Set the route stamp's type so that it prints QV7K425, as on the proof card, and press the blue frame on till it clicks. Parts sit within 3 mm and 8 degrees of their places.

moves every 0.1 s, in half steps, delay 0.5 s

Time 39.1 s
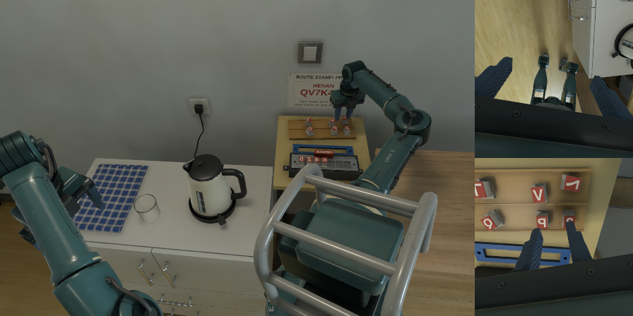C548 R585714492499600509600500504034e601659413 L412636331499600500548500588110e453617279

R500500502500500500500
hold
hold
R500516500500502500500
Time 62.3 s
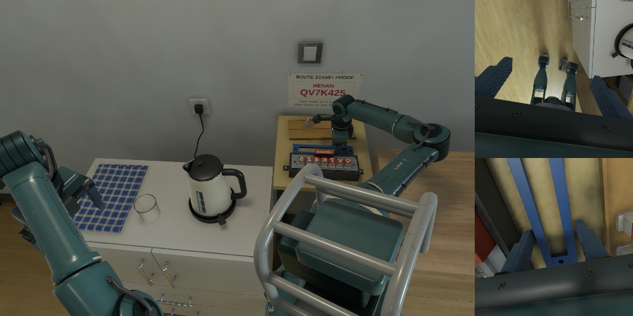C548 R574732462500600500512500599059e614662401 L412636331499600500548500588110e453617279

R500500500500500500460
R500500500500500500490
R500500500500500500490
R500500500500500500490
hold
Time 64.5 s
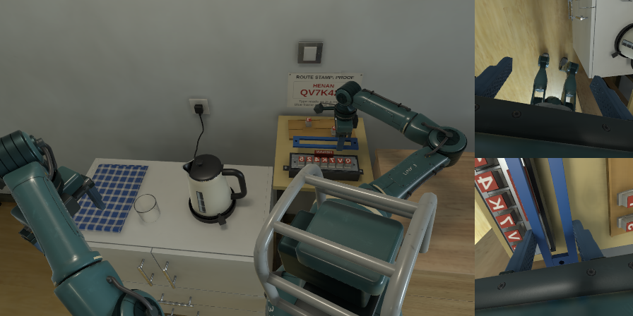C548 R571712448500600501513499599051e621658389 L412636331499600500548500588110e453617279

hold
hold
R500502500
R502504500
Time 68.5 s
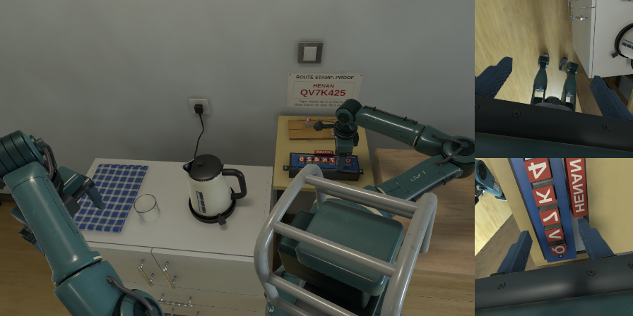C548 R570713436500600500512500599070e623658383 L412636331499600500548500588110e453617279

R498472490
R498488496
R500496500
hold
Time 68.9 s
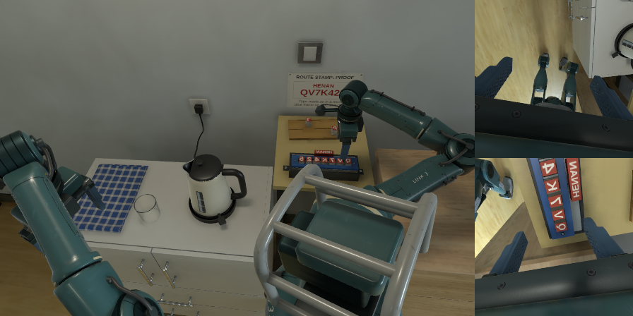C548 R569695433500600501512499599080e623655383 L411636331499600500548500588110e453617279

hold
hold
hold
hold
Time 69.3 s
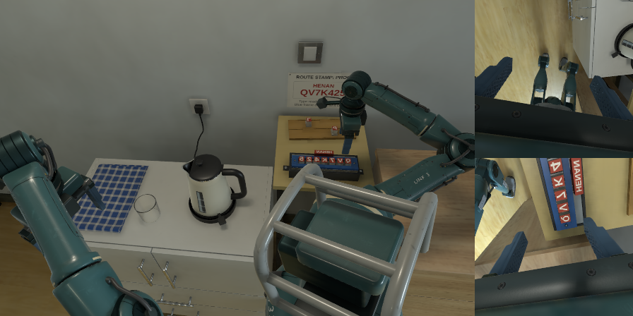C548 R569689431500600500512500599080e623654383 L412636331499600500548500588110e453617279

hold
hold
hold
hold
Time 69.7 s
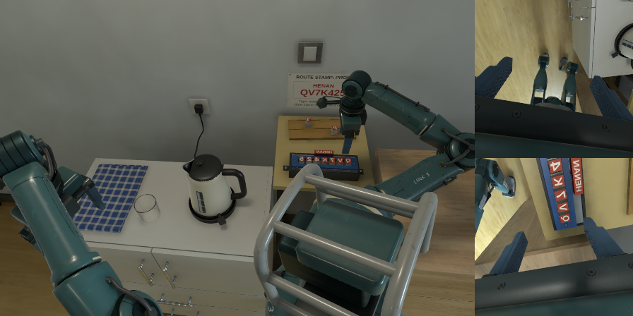C548 R569689432500600500512500599080e623654383 L412636331499600500548500588110e453617279

hold
hold
hold
hold
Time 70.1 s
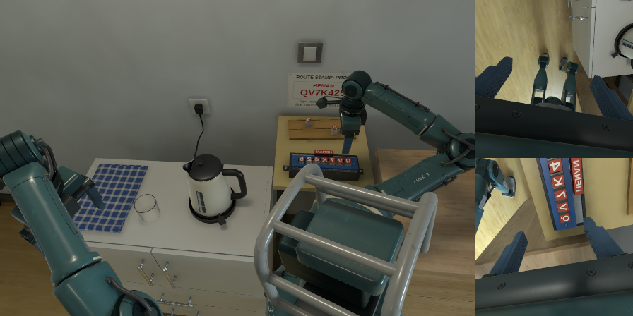C548 R569689432500600500512500599080e623654383 L412636331499600500548500588110e453617279

done
